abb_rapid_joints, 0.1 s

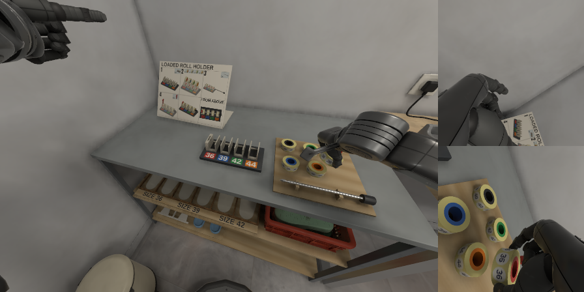R joints 93 48 -75 114 -136 91 -142, 561 -234 914, 16 -41 -90, 97 24 6, 33, tips 16 13 124, 16 79 126, 6 44 65, -10 41 58, -21 40 53. L joints 150 70 -89 132 47 -107 159, 442 360 1268, 100 -5 -8, -5 -100 5, 72, tips 15 12 123, 15 -105 124, 6 -44 75, -10 -40 66, -21 -39 60. Torso joints 179. Base. Camera 164 22 1267, 71 20 -67, 23 -97 -4
T_ROB_R: MoveAbsJ [93.5,48.1,-74.6,114.3,-135.7,90.8,-141.6], vmax, fine, tool0;
T_ROB_R: g_MoveTo 33.4;
T_ROB_R: Set_thumb [15.6,13.0,124.2];
T_ROB_R: Set_index [15.6,78.9,125.5];
T_ROB_R: Set_middle [6.1,43.8,64.9];
T_ROB_R: Set_ring [-9.7,40.7,58.0];
T_ROB_R: Set_little [-21.3,39.8,52.5];
T_ROB_L: MoveAbsJ [150.1,69.7,-89.4,132.2,46.8,-107.1,159.3], vmax, fine, tool0;
T_ROB_L: g_MoveTo 71.7;
T_ROB_L: Set_thumb [15.1,12.3,123.0];
T_ROB_L: Set_index [14.9,-105.3,123.7];
T_ROB_L: Set_middle [6.0,-43.6,74.7];
T_ROB_L: Set_ring [-9.6,-39.9,66.4];
T_ROB_L: Set_little [-20.9,-38.5,60.3];
Set_torso [179.0];
Set_base [0.0,0.0,0.0];

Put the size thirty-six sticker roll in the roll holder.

T_ROB_R: MoveAbsJ [93.4,43.7,-70.9,112.0,-132.0,89.6,-135.5], vmax, fine, tool0;
T_ROB_R: g_MoveTo 18.9;
T_ROB_R: Set_thumb [16.5,31.4,121.4];
T_ROB_R: Set_index [17.3,60.4,122.3];
T_ROB_R: Set_middle [6.1,43.8,64.0];
T_ROB_R: Set_ring [-9.7,40.9,57.5];
T_ROB_R: Set_little [-21.3,40.6,51.6];
T_ROB_L: Set_thumb [15.0,12.0,123.1];
T_ROB_L: Set_index [15.3,-105.6,124.2];
T_ROB_L: Set_middle [6.2,-43.5,74.7];
T_ROB_L: Set_ring [-9.6,-39.9,66.9];
T_ROB_L: Set_little [-20.7,-38.5,60.1];
